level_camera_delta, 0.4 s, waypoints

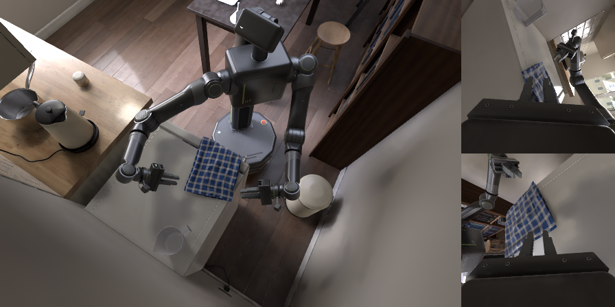R -233 1027 317, 81 59 4, -41 61 -68, 18. L 72 1042 261, -97 24 -1, -20 -81 55, 20. Camera 1103, 1 92 40, 100 -1 0

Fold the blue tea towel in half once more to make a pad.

R499398500 L499399498
